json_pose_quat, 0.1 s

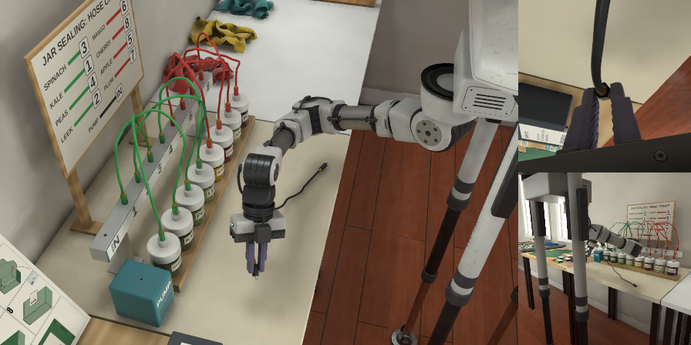R 576 298 919, -6 40 -91, -85 -50 -16, 13. Base. Camera 381 1006 1896, 19 -70 -69, -97 -26 0
{"arm": {"position": [0.576, 0.298, 0.919], "rotation": [0.165, -0.856, 0.473, 0.128], "gripper": 0.013}, "base": [0.000, 0.000, 0.000]}

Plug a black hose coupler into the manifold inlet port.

{"arm": {"position": [0.621, 0.329, 0.947], "rotation": [0.116, -0.898, 0.423, 0.031], "gripper": 0.000}}
